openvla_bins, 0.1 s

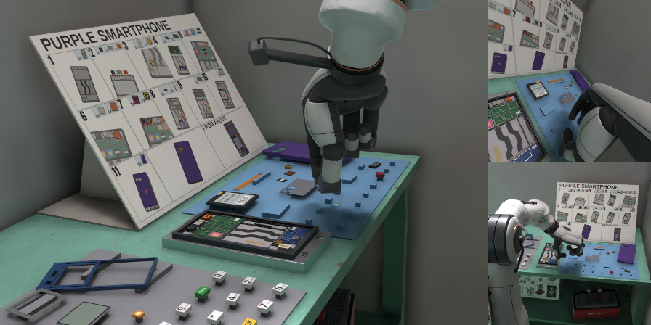R 110 33 814, 2 95 31, 0 -31 95, 10, tips 24 43 155, 25 88 157, 9 62 105, -14 57 94, -30 55 85. Base. Camera 1098, -5 -95 -30

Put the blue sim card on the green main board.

132 126 133 131 138 134 13 127 126 129 127 132 129 129 128 130 128 127 130 129 128 130 128 128 128
